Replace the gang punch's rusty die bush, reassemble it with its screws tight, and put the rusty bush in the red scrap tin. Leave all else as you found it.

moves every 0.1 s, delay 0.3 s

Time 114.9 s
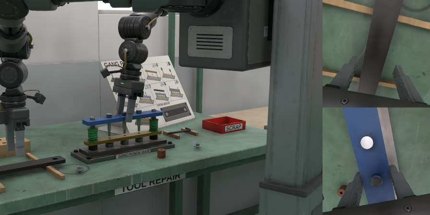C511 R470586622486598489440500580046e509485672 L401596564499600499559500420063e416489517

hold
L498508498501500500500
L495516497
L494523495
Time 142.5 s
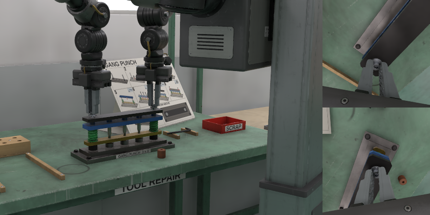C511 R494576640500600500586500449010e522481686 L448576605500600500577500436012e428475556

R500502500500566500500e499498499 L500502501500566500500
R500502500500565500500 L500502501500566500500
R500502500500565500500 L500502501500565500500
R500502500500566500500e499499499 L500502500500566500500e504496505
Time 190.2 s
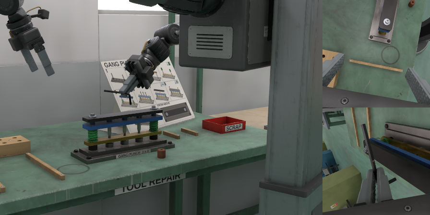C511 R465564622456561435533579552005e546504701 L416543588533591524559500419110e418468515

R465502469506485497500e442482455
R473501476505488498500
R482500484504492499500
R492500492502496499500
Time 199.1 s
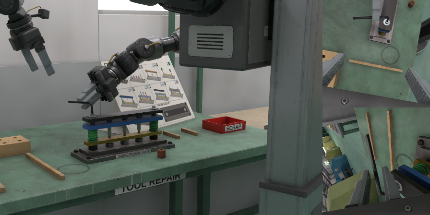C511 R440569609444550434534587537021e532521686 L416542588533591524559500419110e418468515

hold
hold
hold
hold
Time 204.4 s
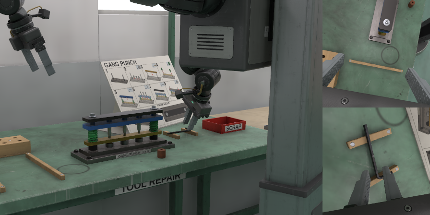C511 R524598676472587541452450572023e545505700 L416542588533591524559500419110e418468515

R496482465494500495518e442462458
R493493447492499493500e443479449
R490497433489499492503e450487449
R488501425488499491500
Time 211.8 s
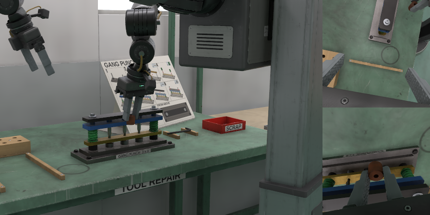C511 R477575601482597519426500432025e494474638 L416543588533591524559500419110e418468515

R507473523500502500500
R510478534500503500500
R515485550500505500500
R519493563500506499500
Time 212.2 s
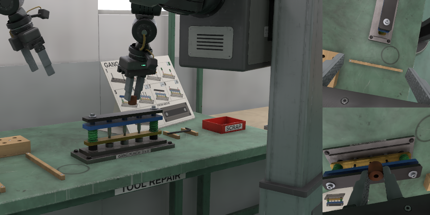C511 R478562606482596519425499434025e499460642 L416543588533591524559500419110e418468515

R522498570500507499500
R522499572500507500500e539497560
R523500572500507500500e544499557
R522499572501507500500e550499556
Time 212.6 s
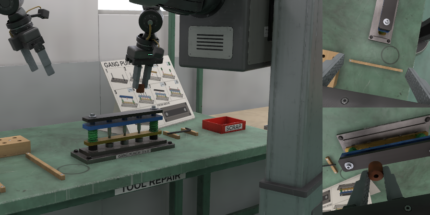C511 R485558629484597520420500440025e509456663 L416543588533591524559500419110e418468515

R525499572501507500500e555502553
R526499570500507500500
R533500564500508500500
R542500556500508500500
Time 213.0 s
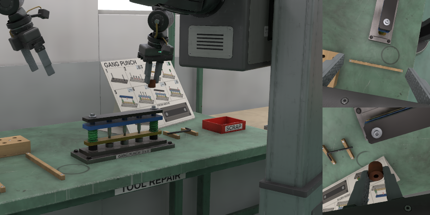C511 R494558657486597522415500448025e528456685 L416543588533591524559500419110e418468515

R553499546501507500500
R562499537501507500500
R568499531501507500500
R570500529500507500500
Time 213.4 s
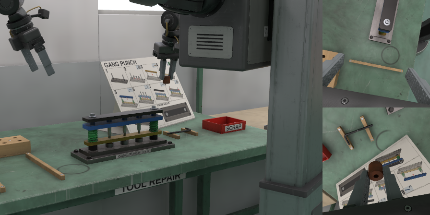C511 R509558681488597523410499456025e553459701 L416543588533591524559500419110e418468515

R570500529500507499500
R571500530500508499500
R564505527500507499500e586525496
R550515521500505500500e567527492
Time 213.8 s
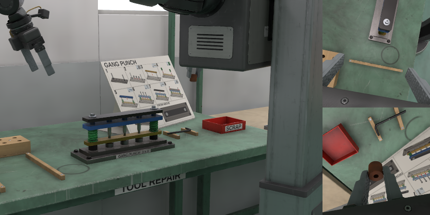C511 R536558693490597524406499465025e585464709 L416542588533591524559500419110e418468515

R533529514501504500500e539528494
R516543507e516530499
R505553503e500534503
R501555501e495535503 Le500499500
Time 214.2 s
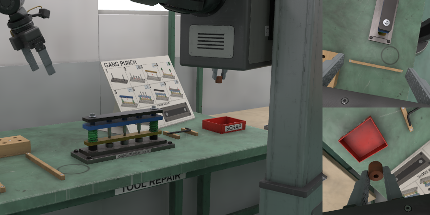C511 R557563702492597525404499473025e613475707 L416542588533591524559500419110e418468515

R500550500500500500500e494530503
R501537500
R500522499
R499509499
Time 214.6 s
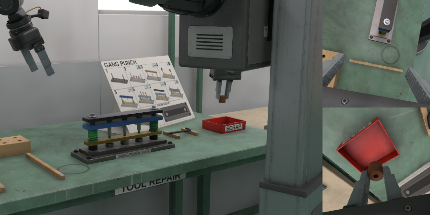C511 R559585703494597525404501473025e612488708 L415543588533591524559500419110e418468515

R498502499
hold
hold
R503505504
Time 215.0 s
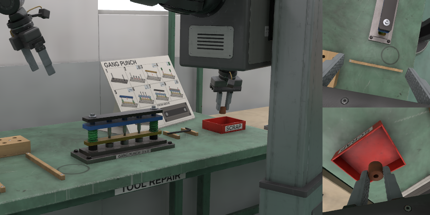C511 R559590703493596525404500473025e611490708 L416542588533591524559500419110e418468515

R506511508
R508519510e510511496
R506525508
R504526505
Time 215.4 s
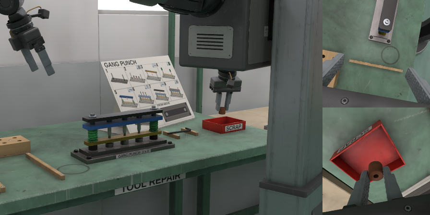C511 R560592704493596525404500473025e612491708 L416542588533591524559500419110e418468515

R501523502
R500517500
R500513499
R500507499
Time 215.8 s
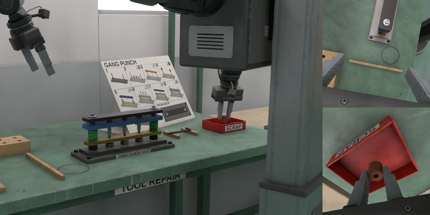C511 R561602707493597525404500473025e612496707 L416542588533591524559500419110e418468515

hold
hold
R500500500
hold
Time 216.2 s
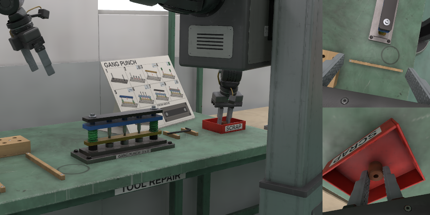C511 R561606706493596525404500473025e611498708 L416542588533591524559500419110e418468515

R500500500500500500525
hold
hold
hold
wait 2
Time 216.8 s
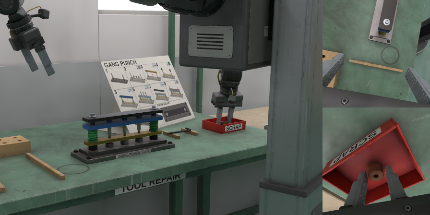C511 R561606706493596525404500473046e611498708 L416542588533591524559500419110e418468515

R500495500
R500488500
R500477500
R500467500
R498460498500500500511
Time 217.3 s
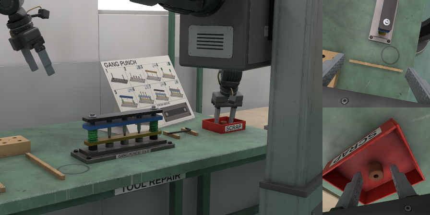C511 R561605706493596525404500473050e612497707 L416542588533591524559500419110e418468515

R495457496
R491457493500500499530
R487458492
R486464491e483484506
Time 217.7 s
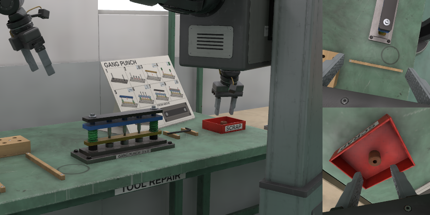C511 R561592706492596525404499473052e616492707 L416542588533591524559500419110e418468515

R489473493
R493484495
R498493498
hold
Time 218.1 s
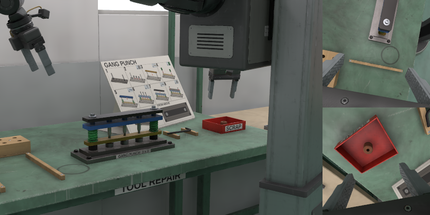C511 R556576703493596525404500473080e612486708 L416542588533591524559500419110e418467515

hold
hold
hold
hold
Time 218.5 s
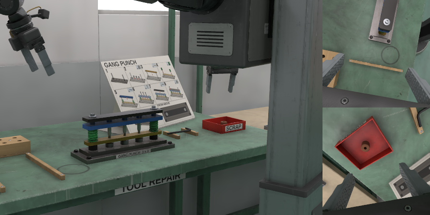C511 R555573702493596525404500473080e611485708 L416543588533591524559500419110e418467515

hold
hold
hold
hold
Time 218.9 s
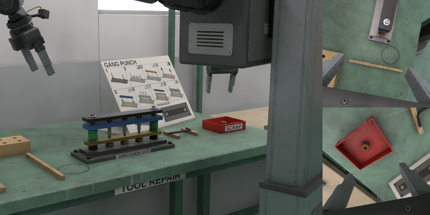C511 R555573702493596525404500473080e611485708 L416542588533591524559500419110e418467515

hold
hold
hold
hold
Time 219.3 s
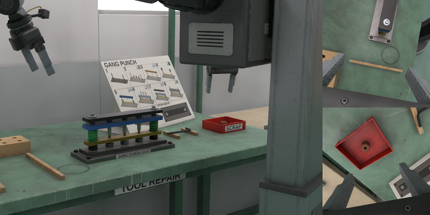C511 R555573702493596525404500473080e611485708 L416542588533591524559500419110e418467515

hold
hold
hold
hold
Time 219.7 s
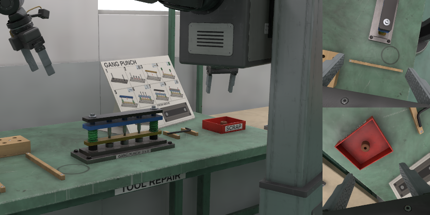C511 R555573702493596525404500473080e611485708 L416542588533591524559500419110e418467515

done
